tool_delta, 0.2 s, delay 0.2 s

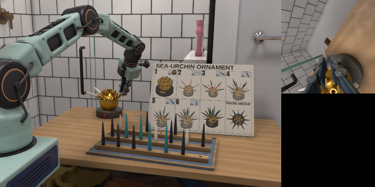R -81 308 1415, -20 81 55, 54 56 -63, 12. Base. Camera 425, 0 22 98, 100 0 0

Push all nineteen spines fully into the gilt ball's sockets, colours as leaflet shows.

R500500495500500500514 B500500500
